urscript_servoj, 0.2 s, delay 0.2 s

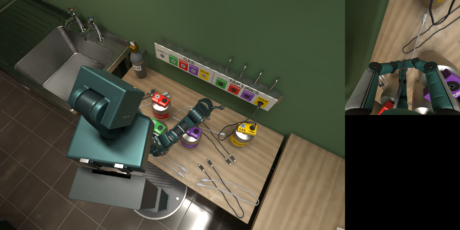R joints 52 8 126 23 -83 161, 377 -283 228, 25 -9 -96, -87 41 -26, 11, tips 0 -9 148, 12 7 149, -16 9 150. Torso joints 735. Base. Camera -132 -202 1293, 40 8 -91, 15 -99 -2
servoj([0.9146, 0.1347, 2.2032, 0.4034, -1.4465, 2.8142])
rq_move(237)
set_thumb([0.000, -0.009, 0.148])
set_index([0.012, 0.007, 0.149])
set_middle([-0.016, 0.009, 0.150])
set_torso([0.735])
set_base([0.000, 0.000, 0.0000])

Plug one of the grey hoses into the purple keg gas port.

servoj([0.9157, 0.1295, 2.1955, 0.4055, -1.4351, 2.8094])
rq_move(217)
set_thumb([0.000, 0.014, 0.132])
set_index([-0.019, -0.011, 0.123])
set_middle([0.019, -0.011, 0.121])
set_torso([0.778])
set_base([0.000, 0.000, 0.0004])
